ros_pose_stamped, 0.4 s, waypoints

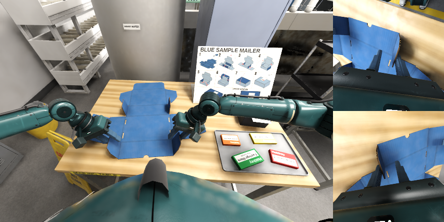R 398 -62 863, 1 47 -88, 1 88 47, 35. L 400 188 865, -1 -47 -88, 0 88 -47, 35. Base. Head -4 47. Camera 108 -6 1334, 68 -5 -73, -7 -100 0
right_pose: {position: {x: 0.3981, y: -0.0617, z: 0.8634}, orientation: {x: 0.006, y: 0.970, z: 0.243, w: 0.002}}
right_gripper: {position: 0.0354}
left_pose: {position: {x: 0.4001, y: 0.1881, z: 0.8646}, orientation: {x: -0.002, y: -0.970, z: 0.242, w: 0.002}}
left_gripper: {position: 0.0347}
base: {forward: 0.0000, left: 0.0000, turn_left: 0.000}
head: {pan: -0.070, tilt: 0.820}

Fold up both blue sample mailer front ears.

right_pose: {position: {x: 0.3984, y: -0.0076, z: 0.8467}, orientation: {x: 0.006, y: 0.970, z: 0.244, w: 0.001}}
right_gripper: {position: 0.0352}
left_pose: {position: {x: 0.3994, y: 0.1340, z: 0.8481}, orientation: {x: -0.003, y: -0.970, z: 0.243, w: 0.003}}
left_gripper: {position: 0.0345}
head: {pan: -0.068, tilt: 0.820}
